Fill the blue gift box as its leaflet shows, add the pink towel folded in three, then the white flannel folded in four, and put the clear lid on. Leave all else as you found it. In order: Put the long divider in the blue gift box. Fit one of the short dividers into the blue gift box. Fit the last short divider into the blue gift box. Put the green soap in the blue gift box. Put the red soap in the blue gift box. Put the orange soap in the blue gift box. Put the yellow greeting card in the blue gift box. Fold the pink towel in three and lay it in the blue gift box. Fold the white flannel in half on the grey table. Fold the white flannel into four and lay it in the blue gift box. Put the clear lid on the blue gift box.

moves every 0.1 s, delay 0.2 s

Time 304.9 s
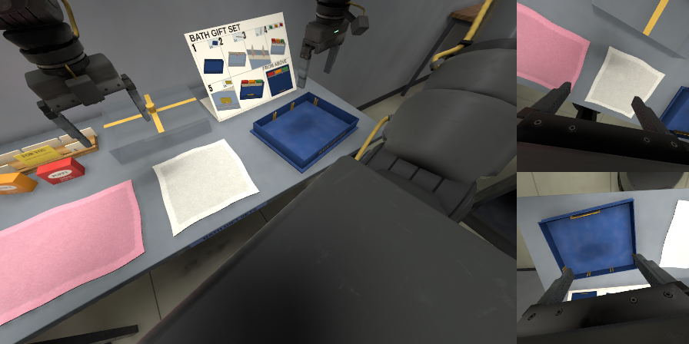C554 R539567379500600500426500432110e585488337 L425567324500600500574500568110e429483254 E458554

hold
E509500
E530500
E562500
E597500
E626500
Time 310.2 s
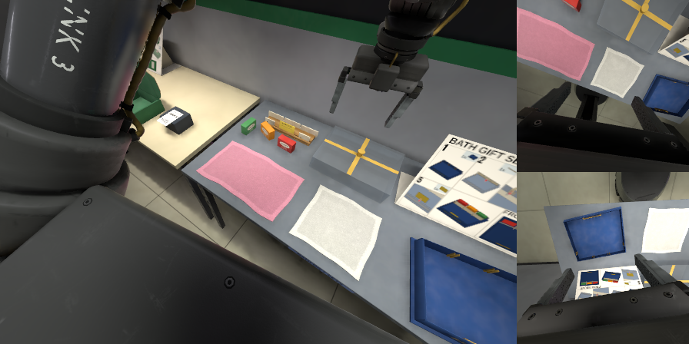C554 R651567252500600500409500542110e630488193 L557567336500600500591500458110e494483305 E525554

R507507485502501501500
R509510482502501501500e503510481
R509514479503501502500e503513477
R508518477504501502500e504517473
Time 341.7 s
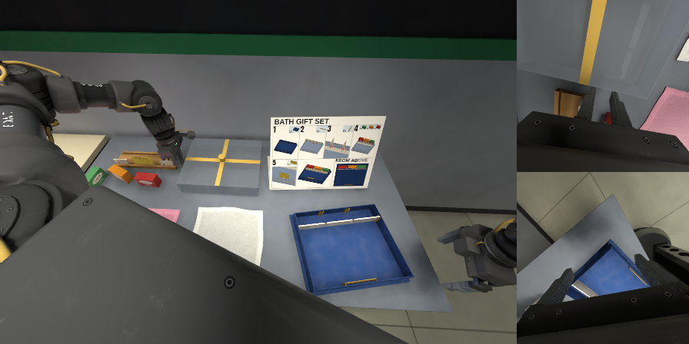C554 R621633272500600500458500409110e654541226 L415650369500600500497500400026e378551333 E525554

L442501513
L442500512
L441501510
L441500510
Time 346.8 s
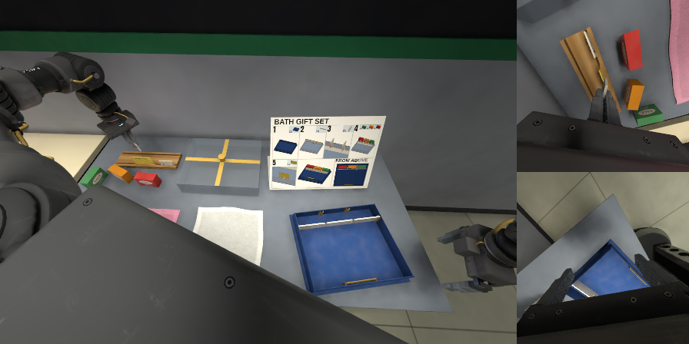C554 R621633272500600500458500409110e653541226 L376636380499600500436500423003e369549322 E525554

L559500488500530499500
L558500486500530499500
L555500484499532500500
L552501483499535500500
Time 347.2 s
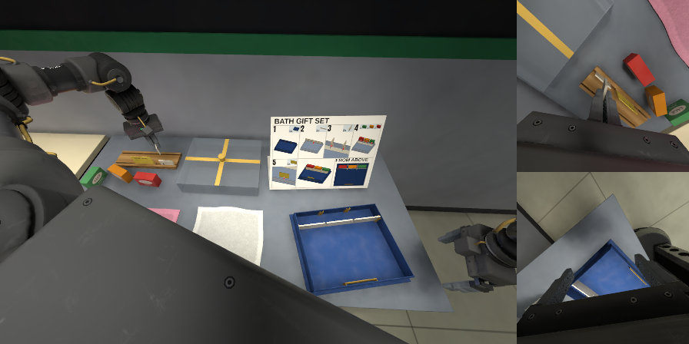C554 R621632272500600500458500409110e653540226 L400635376499600501410500457003e371546325 E525554

L551500481499536499500
L552500479500536499500
L553500476500535499500e523491519
L554500474500535499500e529490522
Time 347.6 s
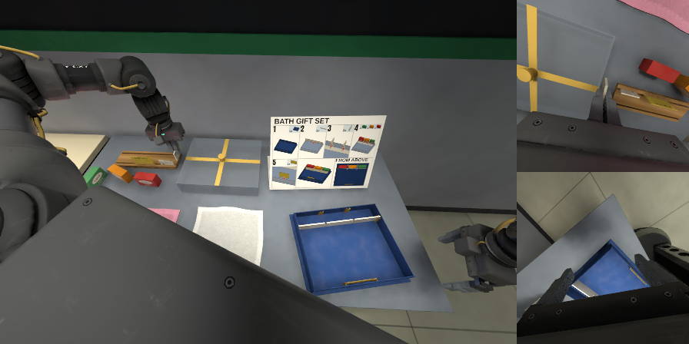C554 R621633272500600500458500409110e653540226 L421635369499600500400499505003e377545331 E525554

L554500474499534500500e532493524
L554500473499534500500e538496525
L554500474499534500500e541496525
L554499474500534499500e548494524
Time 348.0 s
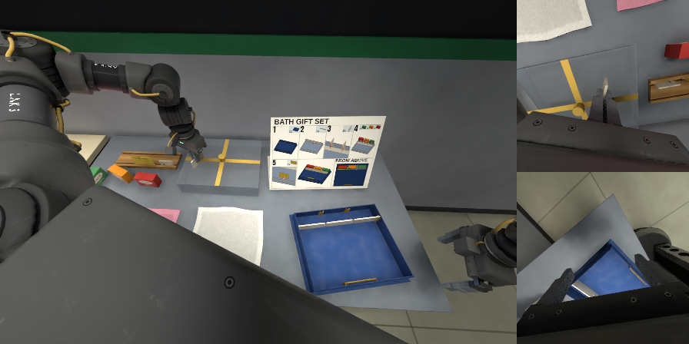C554 R621633272500600500458500409110e653540226 L443636359500600501414500551003e388542340 E525554

L554500473500534499500
L555500473500534499500
L554500474500535500500
L554499475499536500500
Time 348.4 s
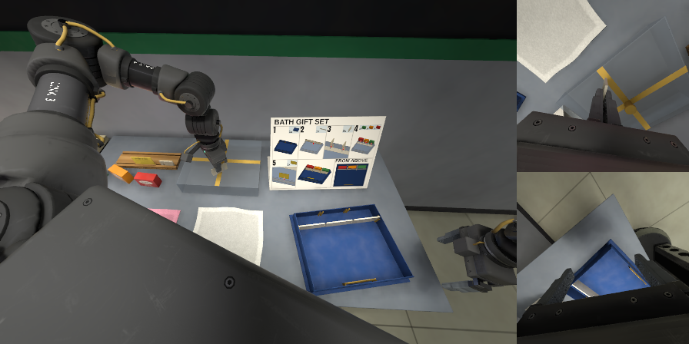C554 R621633272500600500458500409110e653541226 L464636348500600501447500585003e407540350 E525554

L552500476499536500500e560497510
L551500477500536499500e560497505
L552499478500533499500e561497501
L555499478500531499500
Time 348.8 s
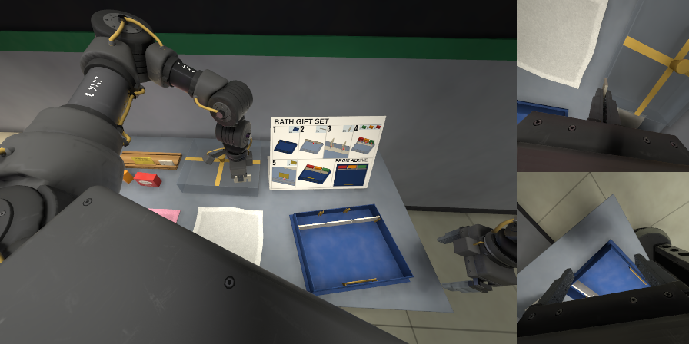C554 R621633271500600500458500409110e653540226 L486636338500600500495500600003e431540356 E525554

L555500479500530500500
L556500479500531500500
L556500480500532499500
L557500481500533499500
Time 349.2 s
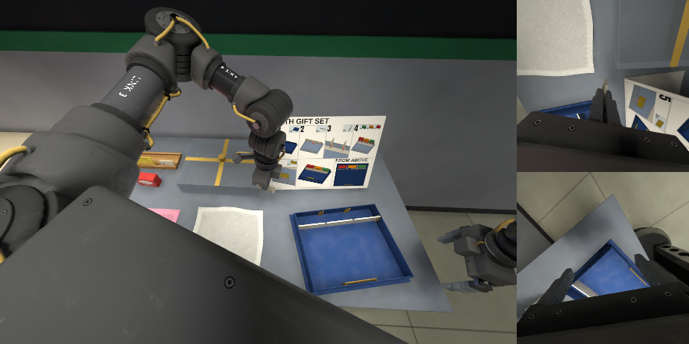C554 R621633272500600500458500409110e653540226 L508636330500600500538500592003e456539356 E525554

L557500481500533499500e556496478
L557499482500534500500
L556499482500534500500
L556500482500534499500
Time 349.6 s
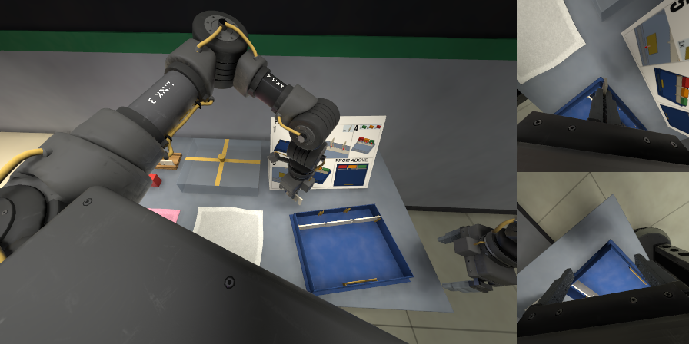C554 R621633271500600500458500409110e653540226 L531636322500600499575500566003e480539349 E525554

L548503484500533499500
L540509487500532499500
L530525491500521499500
L522538493
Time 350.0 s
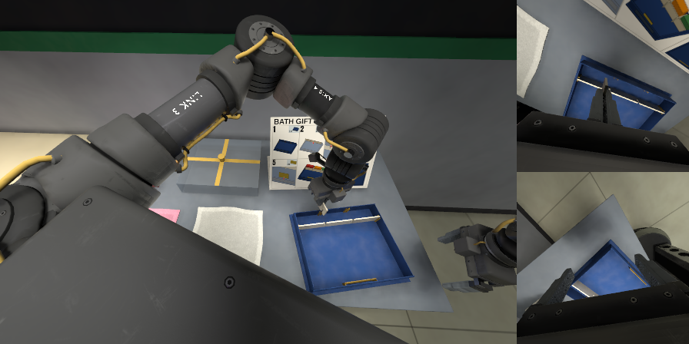C554 R621633272500600500458500409110e653540226 L551636315500600499597500525003e499538338 E525554

L511537497500501500500
L504525499
L499513500
L498506499
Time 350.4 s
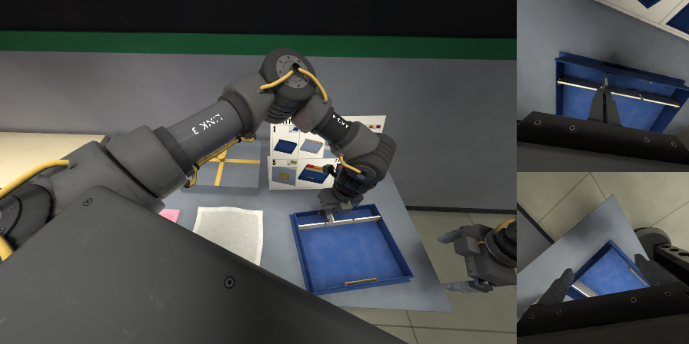C554 R621633272500600500458500409110e653540226 L559649313500600498599501512003e509547330 E525554

L499502500
hold
hold
L500500500
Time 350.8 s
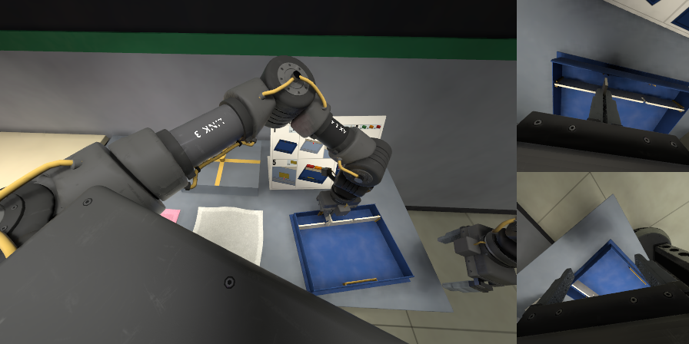C554 R621633272500600500458500409110e653540226 L559652313500600499599500512003e510550330 E525554

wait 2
L500503501
L500508502501500499500
L500511502
L499512501
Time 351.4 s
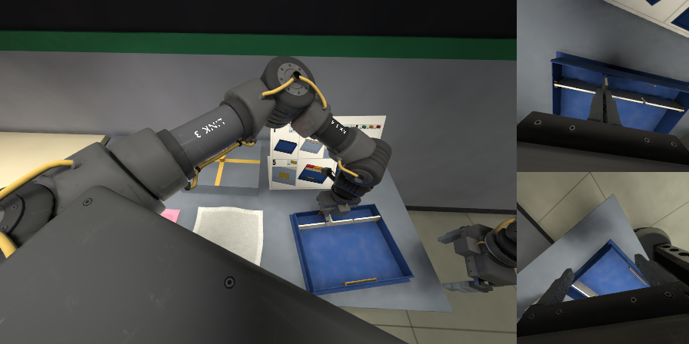C554 R621633272500600500458500409110e653540226 L559652313500600499599500512003e510550330 E525554

L499512500
L499512500
L500512500
L500513500
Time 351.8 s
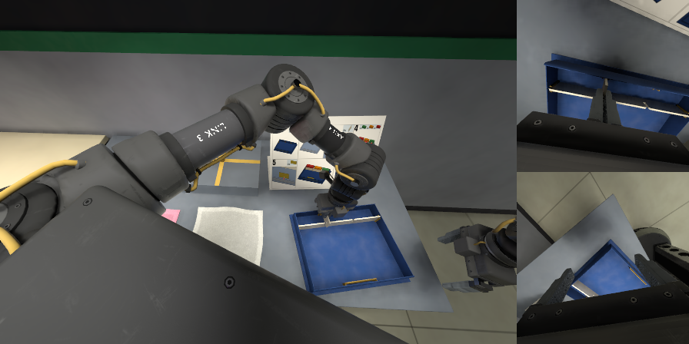C554 R621633272500600500458500409110e653540226 L559657314501600499599499512003e510553329 E525554

L500512500
L500510500e500511499
L500508500e499512500
L500507500e499511500
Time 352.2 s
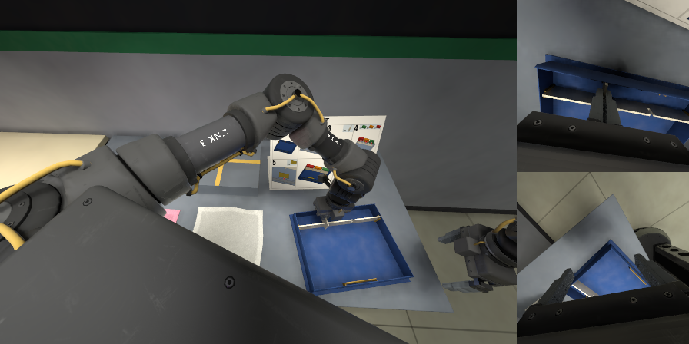C554 R621633272500600500458500409110e653540226 L559662314501600500599499512003e510557329 E525554

L500505500e499508500
hold
hold
hold
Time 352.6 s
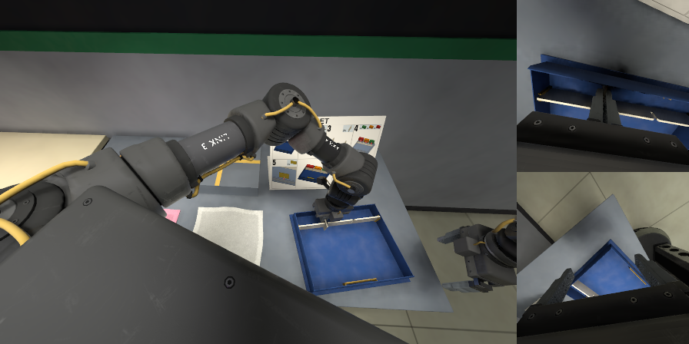C554 R621633272500600500458500409110e653540226 L560665314501600500599499512003e510561329 E525554

L499502501500500500523
hold
hold
hold
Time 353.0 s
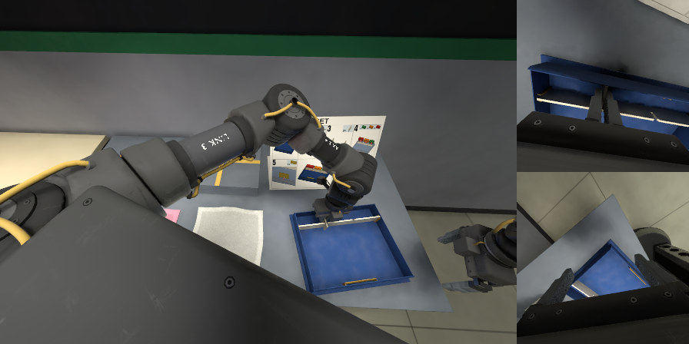C554 R621633272500600500458500409110e653540226 L559665314501600500599499512014e510561329 E525554

hold
hold
L500491500
L500482500
L500468500
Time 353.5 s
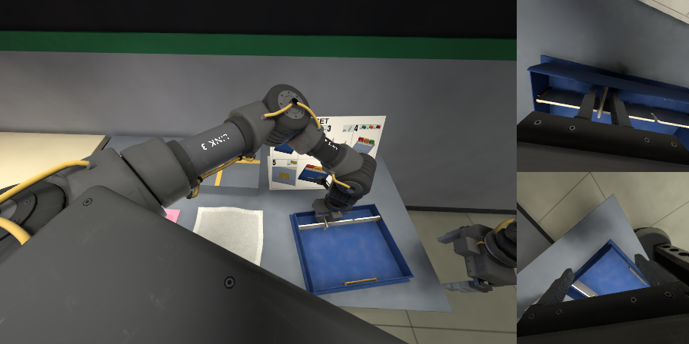C554 R621633272500600500458500409110e653540226 L559665314501600500599499512026e510562329 E525554

L497460500
L490457504
L480462508500499500500
L466475514500492500500
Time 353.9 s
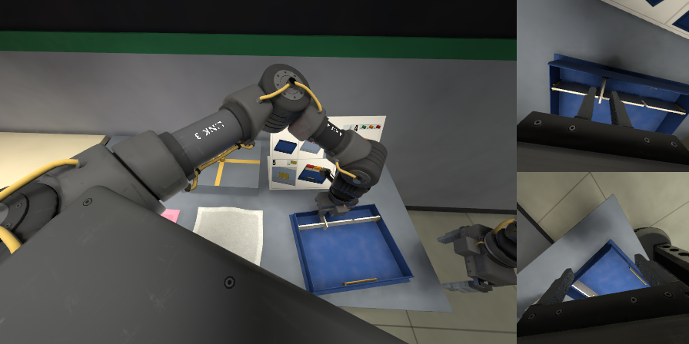C554 R621633272500600500458500409110e653540226 L559652314501600500599499512026e508553331 E525554

L455488518500486501500
L448497521500484501500
L446499522499485500500
L445500522499486500500
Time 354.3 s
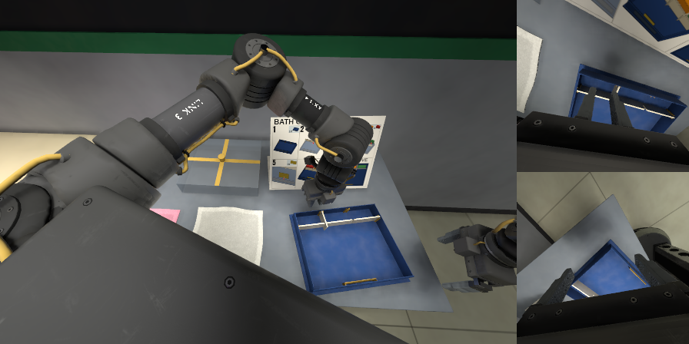C554 R621633272500600500458500409110e653540226 L544643320501600500597499524026e497545340 E525554

L445501522500487500500
L446501521500487501500
L446500521500487501500
L446500522500486501500
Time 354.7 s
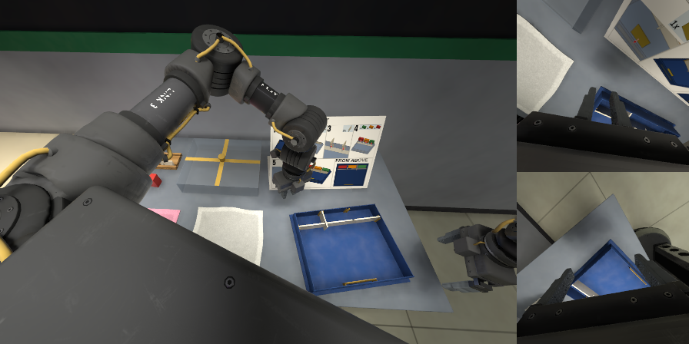C554 R621633272500600500458500409110e653540226 L523643328501600500591499542026e477545351 E525554

L446501522500487500500
L445501522500486500500
L445500522500487500500e440495503
L446500522500487501500
